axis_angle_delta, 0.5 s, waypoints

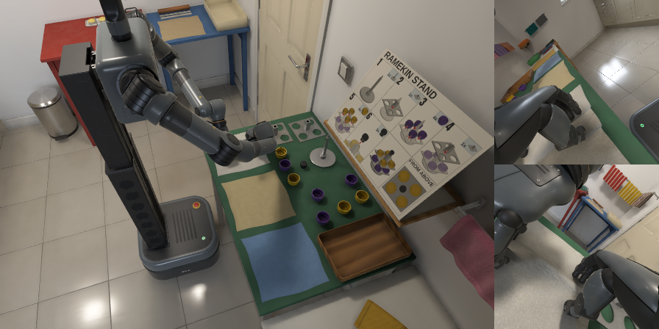R 474 -18 17, 1 1 -100, -4 100 1, 45, tips 17 17 123, 26 78 125, 6 78 125, -15 73 121. L 317 -28 16, -1 -1 -100, -2 100 -1, 24, tips 18 -33 121, 26 -74 124, 6 -74 123, -15 -74 121. Base. Camera 171 -1039 1148, 17 62 -77, 96 -27 -1

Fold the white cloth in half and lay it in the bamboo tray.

right position: 0.0 -0.1 -0.2; rotation: -0.99 0.04 0.09 0.2; gripper: 5.0; thumb: 0.0 -0.3 0.0; index: 0.0 0.2 0.0; middle: 0.0 0.3 0.0; ring: -0.1 0.7 0.0
left position: 0.1 0.2 -0.3; rotation: 1.00 0.06 -0.05 0.5; gripper: 5.1; thumb: -0.1 2.1 0.3; index: 0.1 -0.5 0.1; middle: 0.0 -0.8 0.1; ring: -0.1 -0.5 0.0
base: 0.0 0.0 0.0
